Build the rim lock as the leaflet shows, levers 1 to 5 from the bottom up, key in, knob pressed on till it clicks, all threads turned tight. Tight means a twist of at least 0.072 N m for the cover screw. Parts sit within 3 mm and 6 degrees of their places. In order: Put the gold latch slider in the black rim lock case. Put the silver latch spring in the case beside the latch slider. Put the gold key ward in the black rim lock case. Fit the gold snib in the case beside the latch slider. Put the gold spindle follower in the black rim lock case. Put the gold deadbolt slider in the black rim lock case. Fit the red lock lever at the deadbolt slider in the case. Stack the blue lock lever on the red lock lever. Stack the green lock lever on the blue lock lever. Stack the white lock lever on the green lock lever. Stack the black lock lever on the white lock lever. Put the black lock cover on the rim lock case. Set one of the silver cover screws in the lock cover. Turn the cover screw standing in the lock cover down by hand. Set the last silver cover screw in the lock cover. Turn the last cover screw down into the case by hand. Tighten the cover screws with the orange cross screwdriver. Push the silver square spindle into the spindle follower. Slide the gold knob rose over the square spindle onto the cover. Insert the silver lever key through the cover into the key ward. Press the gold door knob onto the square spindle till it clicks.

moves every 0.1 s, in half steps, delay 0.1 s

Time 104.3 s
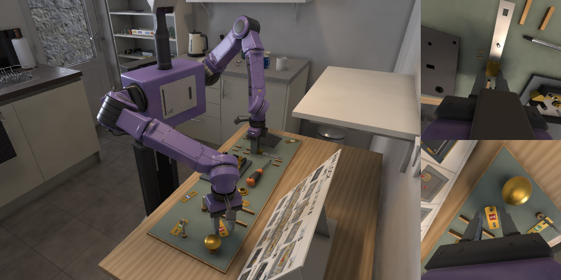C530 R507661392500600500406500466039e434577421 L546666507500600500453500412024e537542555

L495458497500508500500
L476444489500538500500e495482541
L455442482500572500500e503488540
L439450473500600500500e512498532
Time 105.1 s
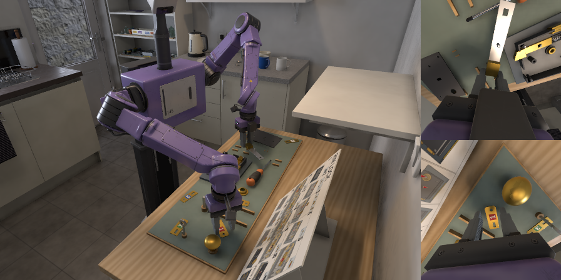C530 R507661392500600500406500466039e434577421 L533653501500600500404500473024e539541563

L429480467500622500500e527528488
L434494470500612500500e526532478
L442508472497596501500
L461522480497566501500
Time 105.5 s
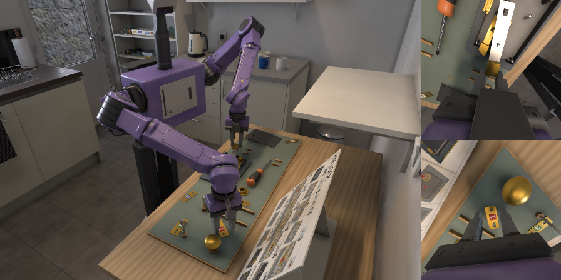C530 R507661392500600500406500466039e434577421 L522652496500600501407500536024e543546560

L478526490
hold
L497510501
L500504500500502500500
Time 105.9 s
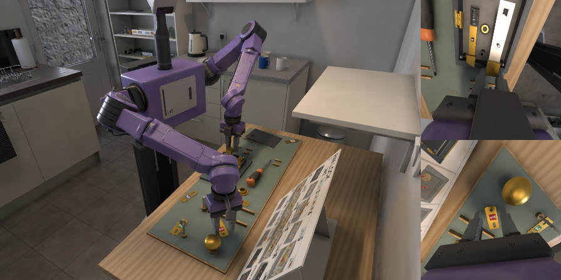C530 R507661392500600500406500466039e434577421 L519655495500600500413500550024e544549557

hold
L500500500
hold
hold
L500500500
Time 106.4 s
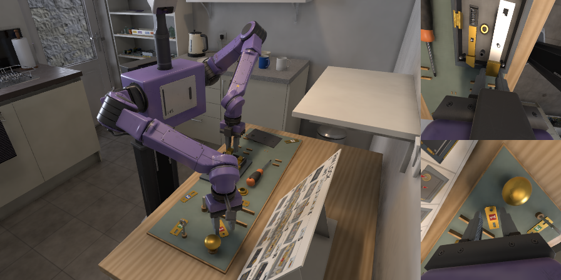C530 R507661392500600500406500466039e434577421 L519655495500600500414500550024e544549556

L498502499
L498506499
L498510499
L500508500
hold
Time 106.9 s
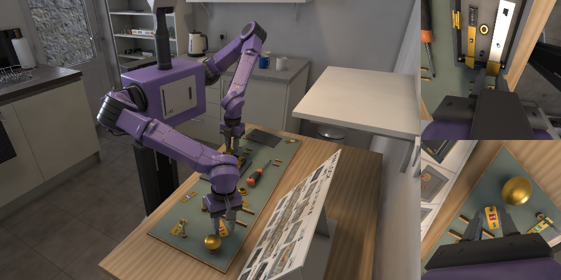C530 R507661392500600500406500466039e434577421 L519657495500600500413500550024e544549555

hold
hold
L500512500
L500522500
L500528500
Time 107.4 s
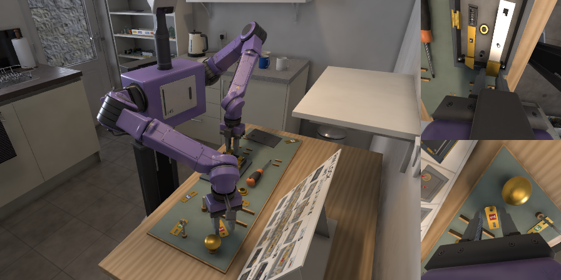C530 R507661392500600500406500466039e434577421 L519657495500600499414500550024e545550555

L500528500
hold
hold
L500504500
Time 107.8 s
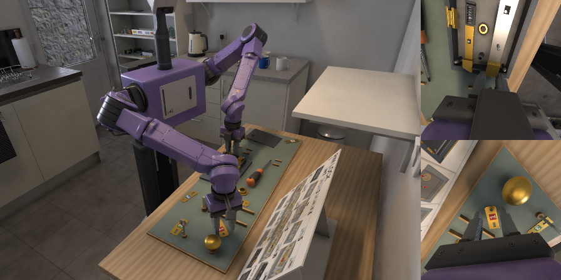C530 R507661392500600500406500466039e434577421 L519661495499600499414500550024e545551553

hold
hold
R500512500
R500524500
R500530500
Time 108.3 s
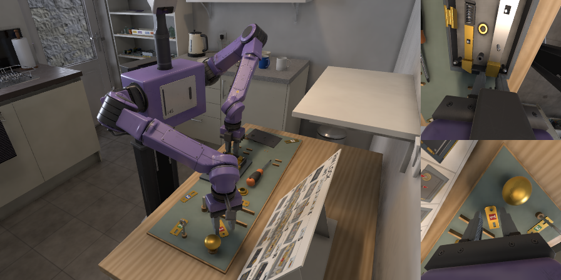C530 R507662392500600500406500466039e434577421 L519662495500600499414500550024e545551553

R500528500
R500520500
hold
hold
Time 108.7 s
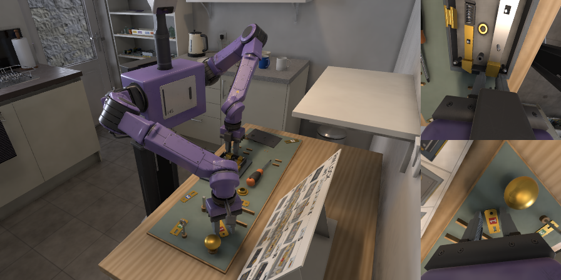C530 R507666392500600500406500466039e435579421 L519662495500600499414500550024e545551553

hold
R499500502501500498477
hold
R500500500
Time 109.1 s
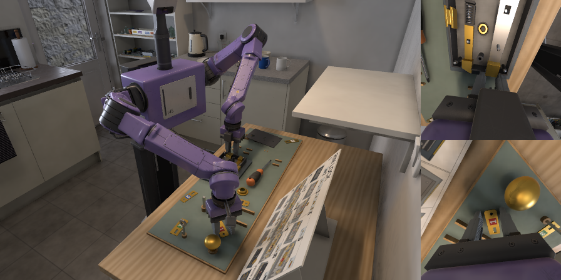C530 R507666392500600500406500466026e435579421 L519662495500600499414500550024e545551553

hold
hold
hold
R500480500
R498458503
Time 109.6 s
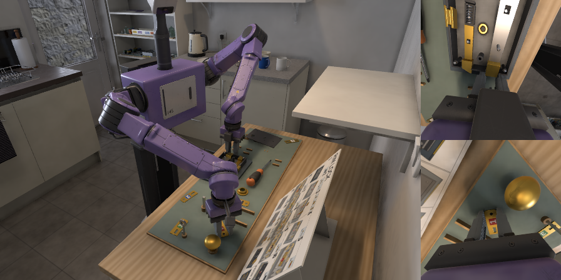C530 R507666392501600500406501466026e435579421 L519662495500600499414500550024e545551553

R494428519
R487412543502502501500
R478418577501506503500e454440509
R468438606501508503500e448438512
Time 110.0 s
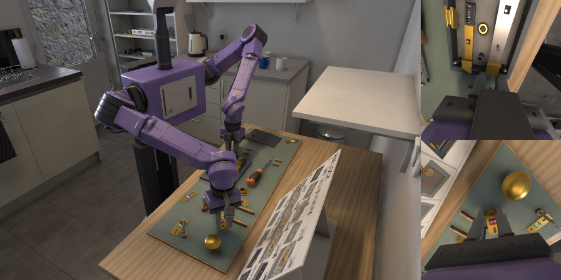C530 R506655396501600500406501466026e430571422 L519662495500600499414500550024e545551553

R464456626501510503500e448442515
R462468634502510501500
R461472639502510501500
R459474640502510501500
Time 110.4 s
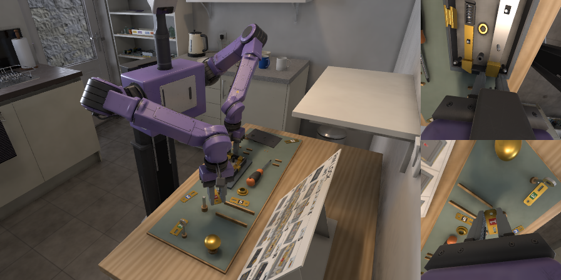C530 R501648415501600500404501471026e422562425 L519662495500600500414500550024e545551553

R460474641502510501500
R459474642502510501500
R459474642502512501500e485452531
R459478640502512501500
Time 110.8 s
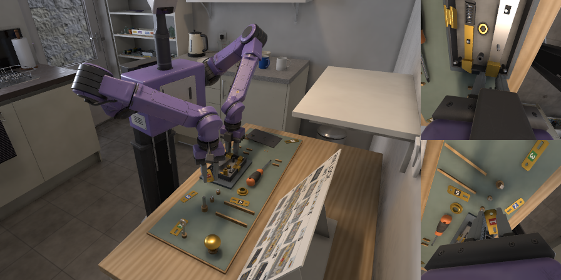C530 R495643437501600499403501476026e418553429 L519662495500600500414500550024e545551553

R461496632502510501500
R466518618502508501500
R474544584
R484560549502504501500
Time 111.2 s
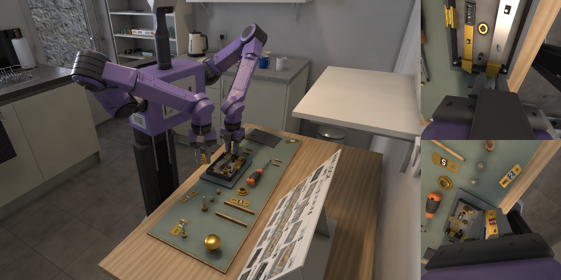C530 R490643457501600499402501482026e420547434 L519662495500600500413500550024e545551553

R492560523
R497548510
R498530503
R499514502500500500500
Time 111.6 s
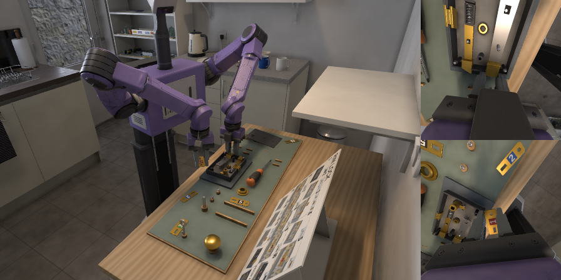C530 R488652461500600500401500483026e425549434 L519662495500600500414500550024e545551553

hold
hold
hold
L500492500506500497500
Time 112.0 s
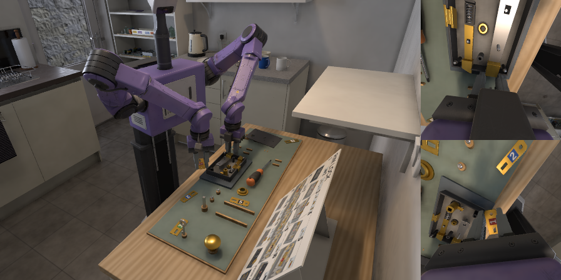C530 R488653462500600500401500483026e426549434 L519662495500600500414500550024e545551553

L500484500510500494500
L502476501517500491500
L500474500517500491500
L501474503518498489500
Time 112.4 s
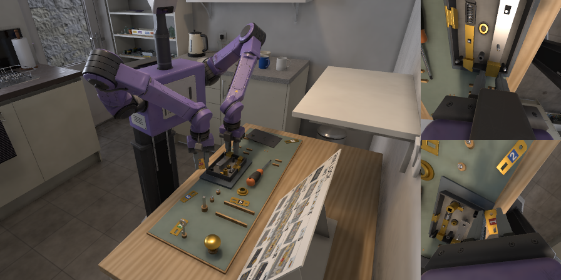C530 R488653462500600500401500483026e426549434 L520659495504600507414500550024e542549550

R500500500 L499478502517498491500
L499484502513500493500
hold
hold
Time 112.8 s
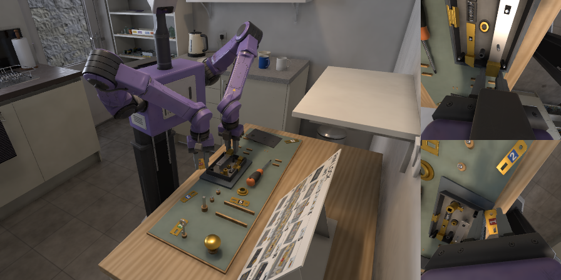C530 R488653461500600500401500483026e426549434 L520656495508599515413500550024e538548547

hold
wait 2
L501500498
L501504498
L501510498e506510497
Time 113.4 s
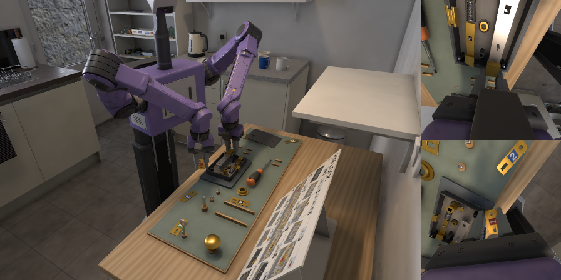C530 R488653461500600500401500483026e426549434 L520656495508599515413499550024e538548547

hold
hold
L500502500
hold
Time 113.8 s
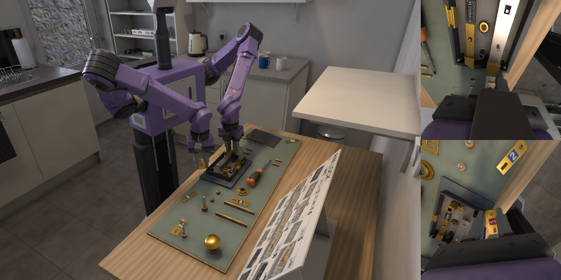C530 R488653462500600500401500483026e426549434 L520657495508599514413499550024e539549547

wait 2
L499500502
L499504502
L499506502
hold
L500502500
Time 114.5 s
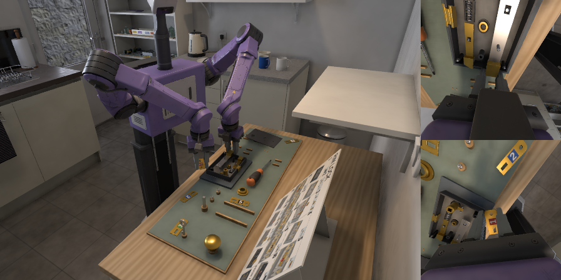C530 R488653461500600500401500483026e426549434 L520658495508599515413499550024e539549546

hold
hold
L500506500
L500514500
L500518500
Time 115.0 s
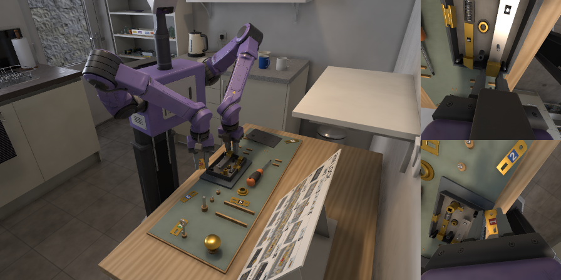C530 R488653461500600500401500483026e426549434 L520659495508599515413499550024e539550546

L500518500
hold
L500506500
hold
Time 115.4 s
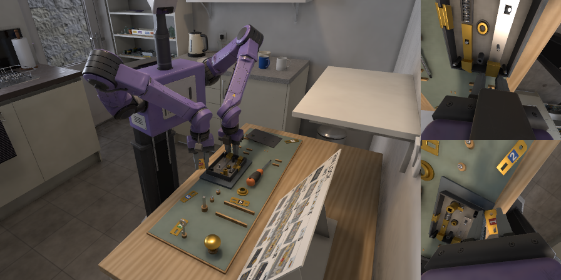C530 R488653461500600500401500483026e426549434 L520661495508599515413499550024e539551545

hold
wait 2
L500498500500500500510
L500500500500500500504
hold
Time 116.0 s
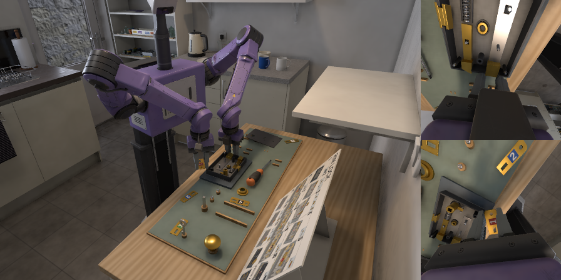C530 R488653461500600500401500483026e426549434 L520661495508599515413499550034e539551544

hold
hold
L500488500
L500468500
L512442507500504500500
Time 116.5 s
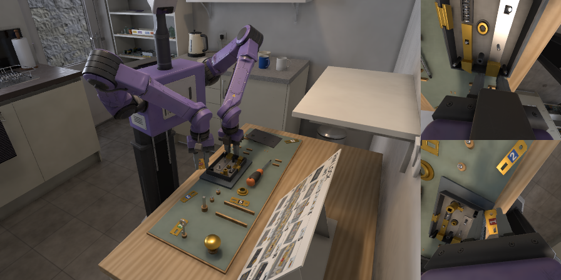C530 R488653461500600500401500483026e426549434 L520661495508599515413499550028e539550545

L531420515497510501509e517472569
R501488503 L561428530496518503500
R503474502500502500500 L593456543495528504500
R523466513500524500500e506484517 L617490554495536504500
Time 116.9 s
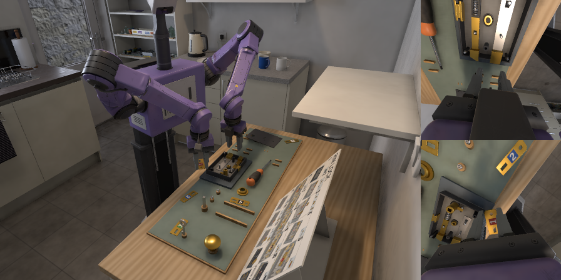C530 R488652461500600500401500483026e425549434 L525650498508599513417500555037e543547558

R550470526500556500500e542474540 L627508560494540506500
R574484539500582500500e579468560 L631518562494542506500
R587500549500596500500e599472574 L632520563494542506500
R581518548500588500500 L619520557495538504500
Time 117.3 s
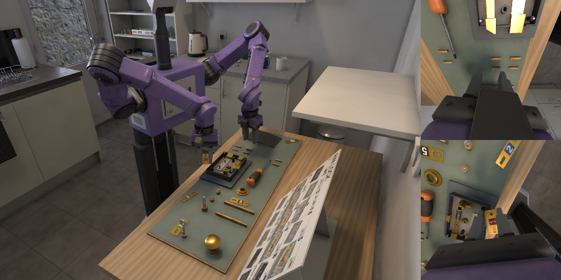C530 R496648465500600500401500512026e434544442 L545650506507599508430499572037e553554576

R564534538501570498500 L599518548496530503500
R540538522501546498500 L567512533497522501500
R520536509 L536506518
R505526503
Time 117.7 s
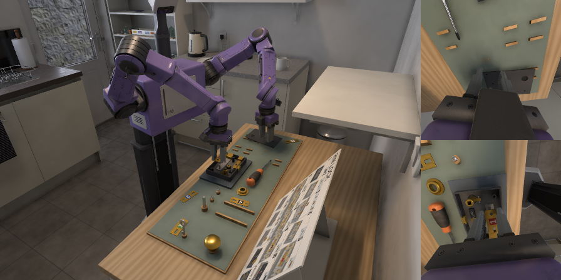C530 R506653471500600500412500548026e446544449 L560653514506600504443500582037e557560587

R502514501
L502500501
hold
hold
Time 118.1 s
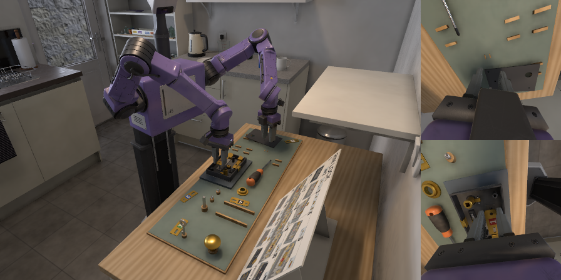C530 R506655471500600500413500550026e447545450 L561653514506600504445500583037e557560587

hold
R498502499
R500504500
R500510500
R500514500
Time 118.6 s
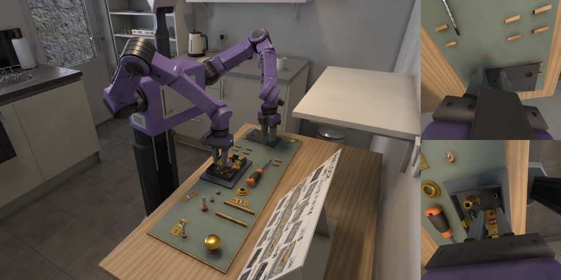C530 R506656471500600500413500550026e447545450 L561653514506600504444500583037e557560587

hold
hold
L500500500
hold
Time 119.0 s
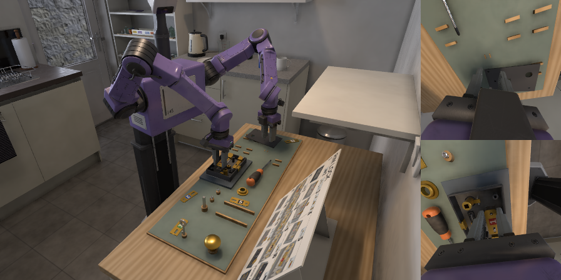C530 R506658471500600500413500550026e448546450 L562653514506600504444500583037e557560587

R500500500
hold
R500502500
R500508500
R500516500
R500520500
R500518500
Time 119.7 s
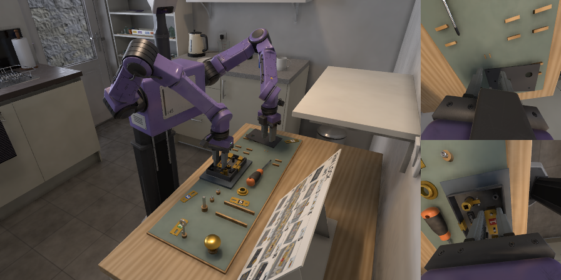C530 R506659471500600500413500550026e449546450 L561653514506600504444500583037e557560587

R500512500
hold
hold
hold
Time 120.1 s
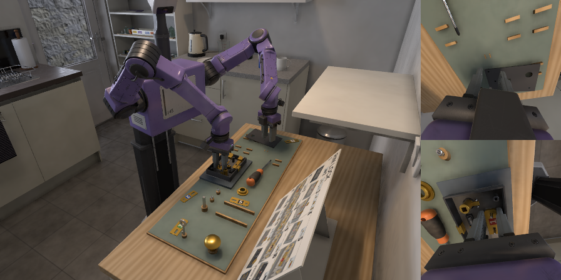C530 R506661471500600500413500550026e450547450 L562653514506600504444500583037e557560587

R498500499500502500510
R498500499500502500504
hold
R500500500
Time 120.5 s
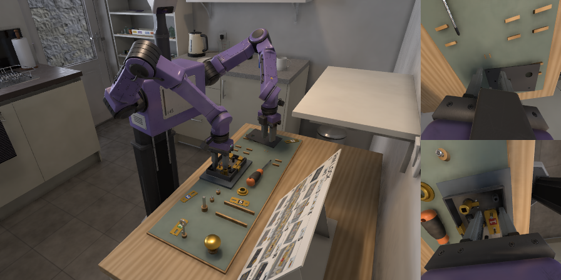C530 R506661471500600500414500550030e450547450 L562653514506600504444500583037e557560587

R500498500 L503500502
R500482500 L518502508499506502500e506516517
R498462499 L540506518498512503500e509528533
R491434488500502500500 L571510533497522505500e513544551
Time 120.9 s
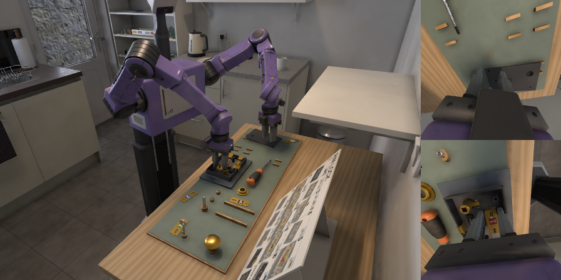C530 R506659471500600500414500551030e449546450 L564653515506600504446500584037e558562589

R477422471500506500506 L599516548497532505500e512554560
R458442444500512500500 L616518555496536507500e511558561
R437478419500516500500 L619520557496538507500e508554551
R426512403500520500500 L609520552497534505500e506548538
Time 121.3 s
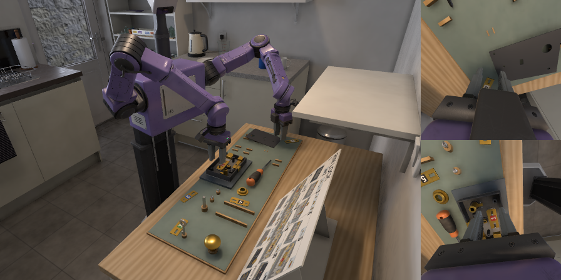C530 R501650464501600500416501555036e437542447 L580656523502600501462500593037e560571598

R421530396499522502500 L592522545498530503500
R420536398501522503500 L563524531499520502500
R423536404501520503500 L536524518
R432536416499518502500e449516465 L516518509
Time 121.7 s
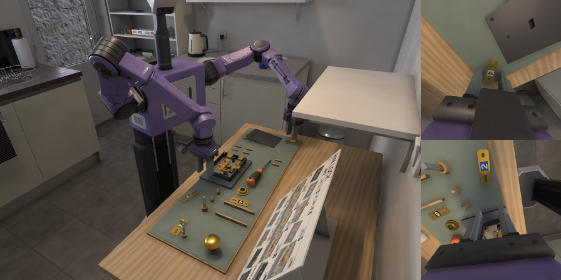C530 R489654448500600501423500564036e427543440 L592660529500600500475500597037e561576601

R445534430499514502500e461516471 L505510503500502500500
R463532452
R479530472500506500500
hold
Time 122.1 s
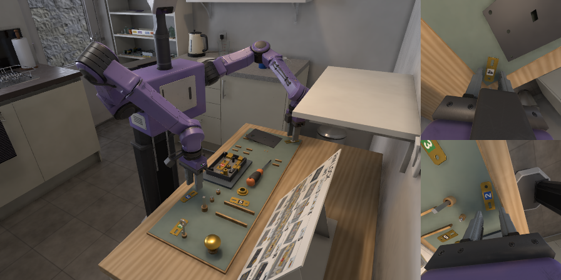C530 R482660439500600501427500569036e422546436 L593661529500600500476500597037e561576601

hold
R498504499
hold
hold
hold
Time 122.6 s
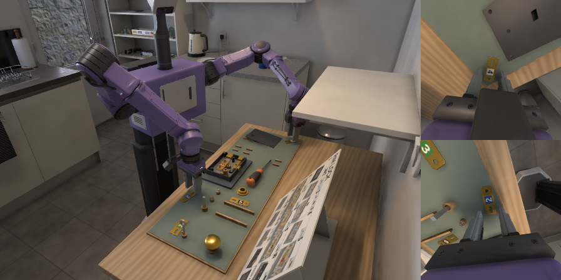C530 R481661438500600501428500569036e422546436 L593661529500600500476500597037e561576601

R500512500
R500524500
R500530500
R500528500
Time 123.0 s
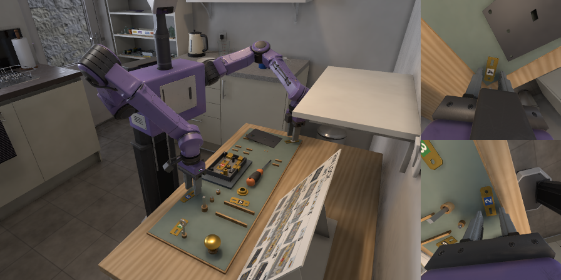C530 R481664438500600501428500569036e424547435 L593661529500600500476500597037e561576601

hold
hold
hold
hold
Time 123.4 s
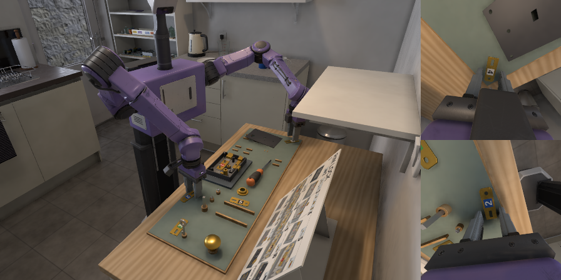C530 R481666438500600500428500569036e426548435 L593661529500600500476500597037e561576601

R500500500500500500477
hold
R500500500
hold
hold
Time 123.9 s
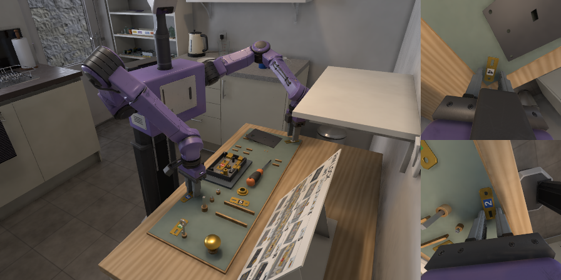C530 R481666438500600500428500569023e426548435 L593661529500600500476500597037e561576601

hold
R500482500
R503464506500498500500
R519448527498494499500
R539444556500490500500
R558450581499488502500
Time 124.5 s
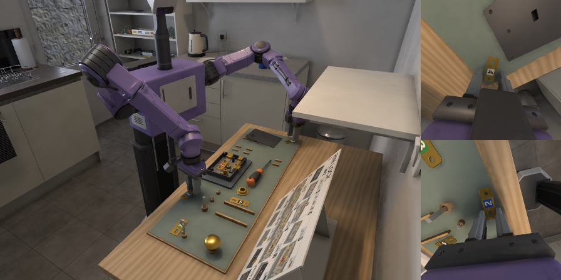C530 R482661440501600500427500568023e424545438 L593661529500600500476500597037e561576601

R569460598500486500500e554484535
R576468606500484500500
R576472609503482499500
R576472609503482499500
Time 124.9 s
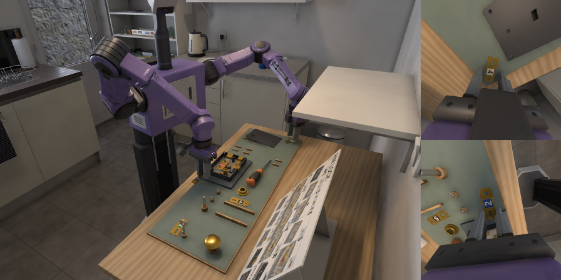C530 R493654455500600499422500562023e434542444 L593661529500600500476500597037e561576601

R576474609503482499500
R573478607501484498500
R570486601501484498500
R555506579501488498500
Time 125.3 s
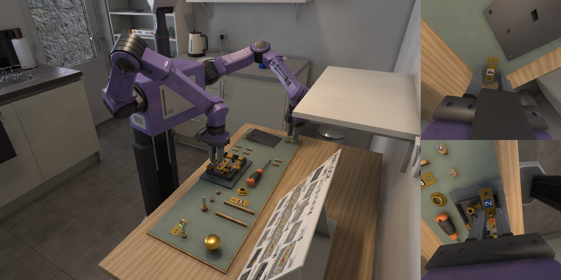C530 R505650472500600500416500555023e445542452 L593661529500600500476500597037e561576601

R538526555
R522536531
R510534515e527520501
R504522505500498500500e514514496
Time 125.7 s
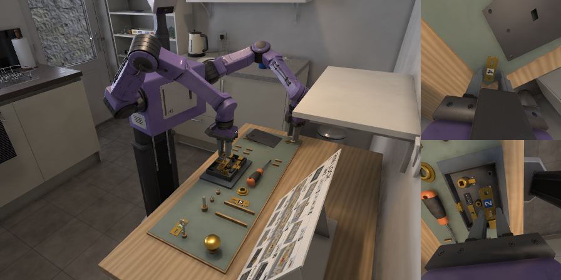C530 R511654481500600500414500551023e453545456 L593661529500600500476500597037e561576601

hold
hold
R500500500500500500500
hold
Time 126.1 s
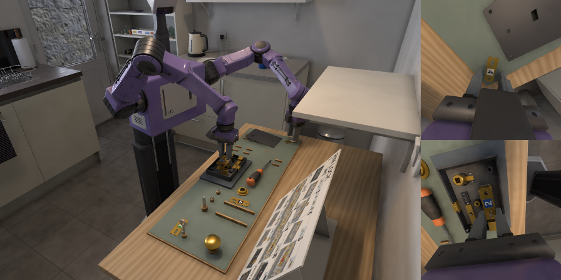C530 R512656482500600500414500550023e453546455 L593661529500600500476500597037e561576601

hold
R499502497
R499504497
R498510499
R500514500
hold
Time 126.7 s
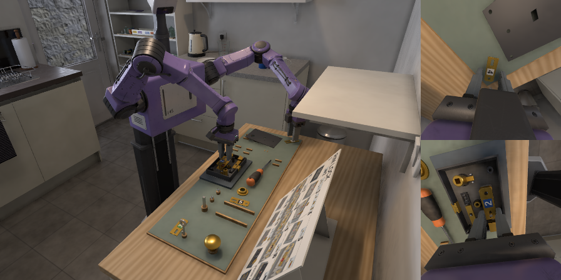C530 R512657481500600500414500550023e454547455 L593661529500600500476500597037e561576601

hold
hold
hold
R498508499
R498514499
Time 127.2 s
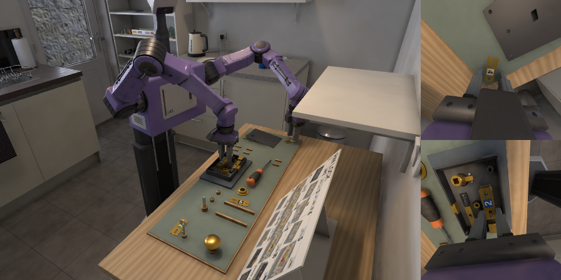C530 R512658481500600500414500551023e455547455 L593661529500600500476500597037e561576601

R498516499
R500514500
R500510500
hold
